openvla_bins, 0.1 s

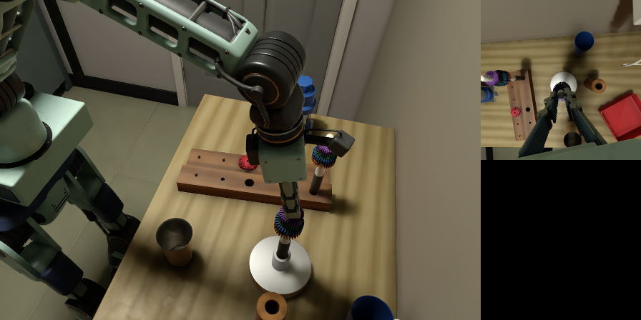R 88 73 635, 19 63 75, -4 77 -63, 17. Base. Camera 808, 1 -64 -77

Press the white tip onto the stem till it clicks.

128 128 128 128 128 128 14 128 128 128
